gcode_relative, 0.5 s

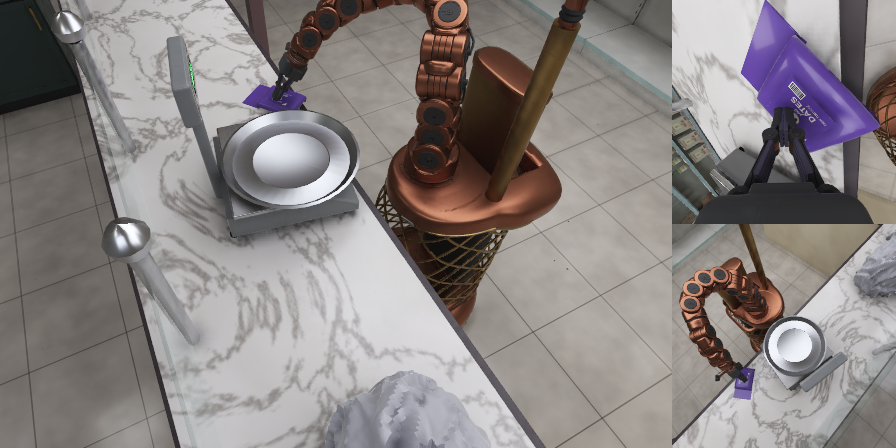R 377 -390 991, 51 -13 -85, -83 20 -53, 0. Camera 732 736 1891, -26 -53 -80, -89 45 0

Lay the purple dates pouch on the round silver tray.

G91 G1 X-9.2 Y0.4 Z0.1 A-0.1 B-0.3 C-0.7 S0.0
